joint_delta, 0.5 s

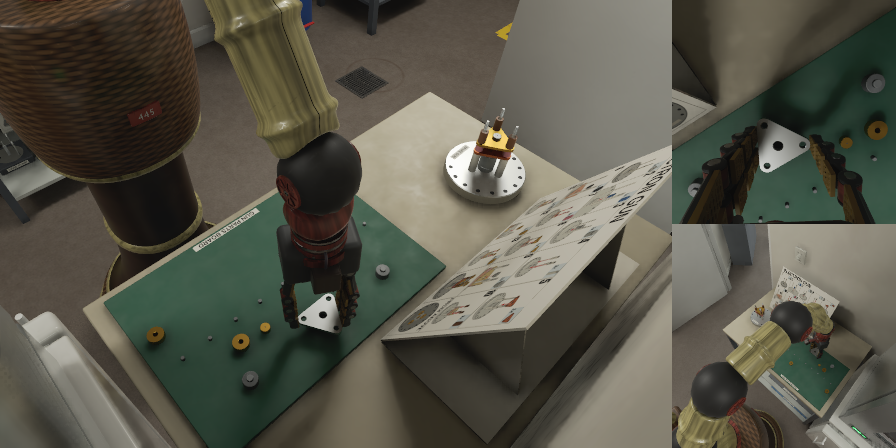R joints 1 43 34 69 0 34 29, 682 -13 49, -1 0 -100, -49 -87 1, 58. Torso joints 411. Base. Camera 935 -236 666, -45 44 -78, 68 73 2

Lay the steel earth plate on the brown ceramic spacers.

R423448493531499528573491 B500500500
